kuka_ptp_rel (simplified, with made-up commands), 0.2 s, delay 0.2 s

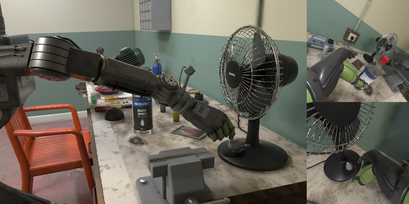R joints 100 47 -124 67 -123 33 -66, 706 -406 91, 48 31 -82, 59 -81 4, 32, tips 15 14 124, 15 79 125, 6 43 74, -10 41 66, -22 40 58. L joints 56 45 -67 120 16 -33 126, 503 -4 181, 17 -93 -34, -98 -14 -11, 96, tips 15 12 123, 21 -106 124, 4 -106 125, -12 -107 121, -28 -103 103. Torso joints 312. Camera 368 -1096 409, 19 94 -28, 98 -21 -3

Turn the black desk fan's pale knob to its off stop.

R: PTP_REL {A1 1.21, A2 2.33, A3 0.10, A4 3.57, A5 -1.22, A6 1.50, A7 0.57}
R: GRIP(31.7)
R: SET_little({little_x -0.4, little_y -1.1, little_z 0.8})
L: PTP_REL {A1 0.02, A2 -0.02, A3 -0.02, A4 -0.05, A5 0.03, A6 0.03, A7 -0.01}
